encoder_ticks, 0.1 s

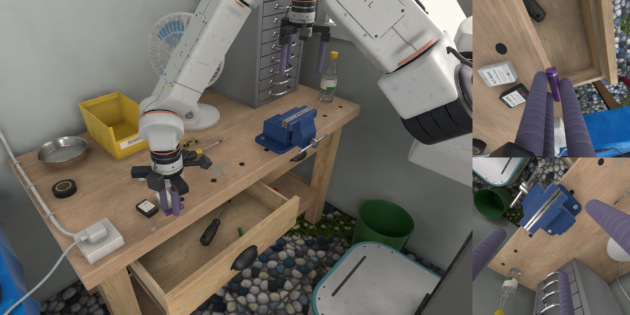R joints 137 11 59 99 111 84 -138, 511 49 440, 0 0 -100, 0 100 0, 116. L joints 136 12 -36 107 43 -38 28, 480 543 217, 2 1 -100, -99 15 -2, 21. Torso joints 639. Camera -23 814 763, 58 -57 -58, -69 -72 1
3606,2176,2721,3170,3317,3000,478,116,3590,2189,1640,3266,2538,1620,2365,21,639

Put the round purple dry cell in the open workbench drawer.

3606,2175,2720,3169,3316,3000,477,116,3591,2228,1634,3314,2533,1686,2319,1,639
